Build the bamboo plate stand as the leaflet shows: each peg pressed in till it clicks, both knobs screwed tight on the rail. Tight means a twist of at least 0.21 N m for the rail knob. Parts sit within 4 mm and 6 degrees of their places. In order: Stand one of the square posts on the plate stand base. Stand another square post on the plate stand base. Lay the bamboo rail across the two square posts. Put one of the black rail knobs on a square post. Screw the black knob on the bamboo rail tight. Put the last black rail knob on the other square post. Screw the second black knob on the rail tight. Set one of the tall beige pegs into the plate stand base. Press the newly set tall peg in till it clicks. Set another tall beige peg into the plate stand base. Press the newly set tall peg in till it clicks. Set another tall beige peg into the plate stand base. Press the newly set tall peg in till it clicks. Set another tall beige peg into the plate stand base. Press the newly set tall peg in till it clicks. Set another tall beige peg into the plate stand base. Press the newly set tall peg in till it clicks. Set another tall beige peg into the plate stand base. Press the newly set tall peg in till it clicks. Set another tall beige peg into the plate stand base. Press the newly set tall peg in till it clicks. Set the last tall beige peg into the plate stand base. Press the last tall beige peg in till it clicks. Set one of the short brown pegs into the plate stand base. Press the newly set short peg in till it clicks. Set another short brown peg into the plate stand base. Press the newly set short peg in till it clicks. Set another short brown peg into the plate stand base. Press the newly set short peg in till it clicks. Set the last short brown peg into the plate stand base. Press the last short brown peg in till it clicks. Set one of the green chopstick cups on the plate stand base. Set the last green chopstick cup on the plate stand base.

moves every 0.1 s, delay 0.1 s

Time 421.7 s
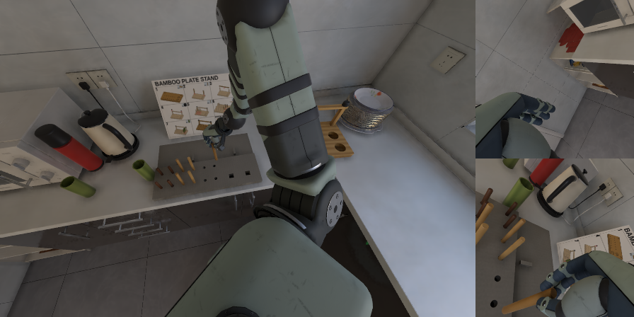C557 R477628353500600500415500553005t513531604i520548605m505548604r492536547e505518316 L357588208500600500599500488081t513510603i518411604m503411605r489410602e440506220 E452556

R539494530500518500500
R541495528500518500500
R542496526501518500500e512501506
R544497523501518500500
R546497520500518500500
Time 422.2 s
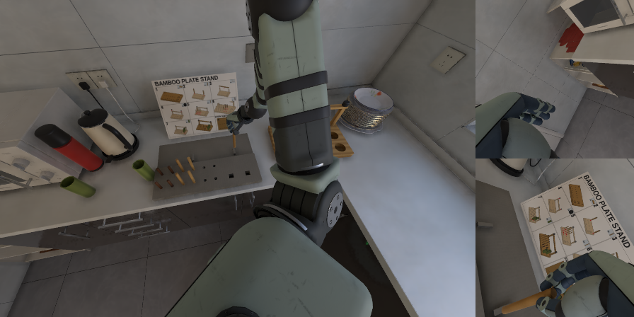C557 R498625369500600500438500578005t513531604i520548605m505548604r492536547e514517320 L357588208500600500599500488081t513510603i518411604m503411605r489410602e440506220 E452556

R547497518500518500500
R548497515500518500500
R550498512500518499500
R551498509500518499500
R551499506501518500500t501505499m500499500r500499501
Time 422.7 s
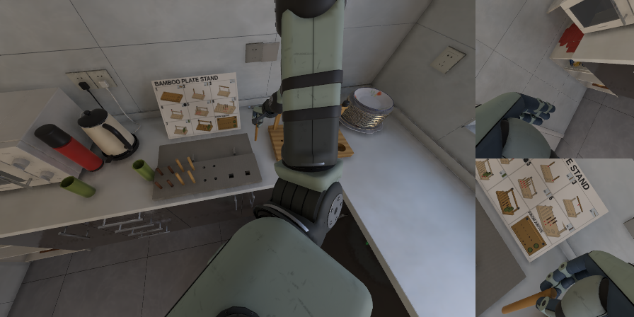C557 R525625378500600500468500595005t513531604i520548605m505548604r492536547e524517322 L357588208500600500599500488081t513510603i518411604m503411605r489410602e440506220 E452556

R551500504501518500500
R551500501500518500500
R552500497500518500500t501506498
R551501494500518499500
R550502491500518499500
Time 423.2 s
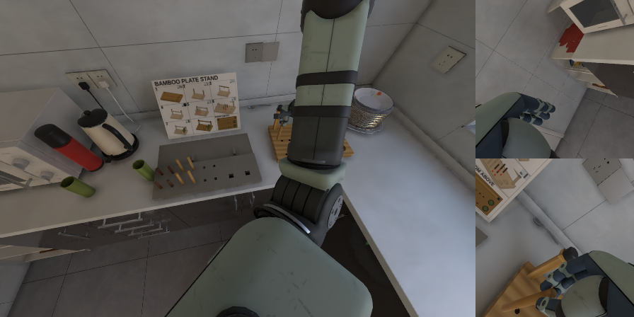C557 R553625379499600500502500600005t513531604i520548605m505548605r492535548e534518324 L357588208500600500599500488081t513510603i518411604m503411605r489410602e439506220 E452556

R550504487500518500500e505509509
R549505485501518500500e504511511
R544507484501517499500
R536509484500514500500
R525511487500510500500
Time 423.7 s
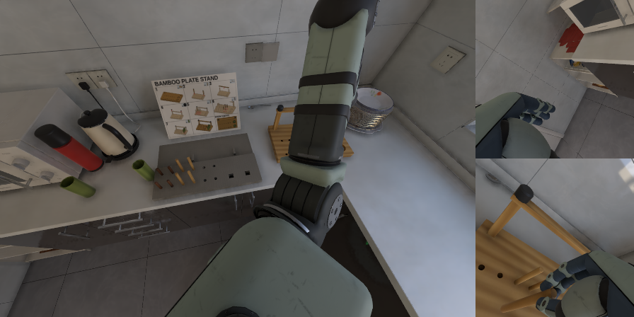C557 R578629372500600500534500594005t513531604i520548605m505548605r492535548e540522328 L357588208500600500599500488081t513510603i518411604m503411605r489410602e439506220 E452556

R515511491500506500500
R506506495
hold
hold
hold
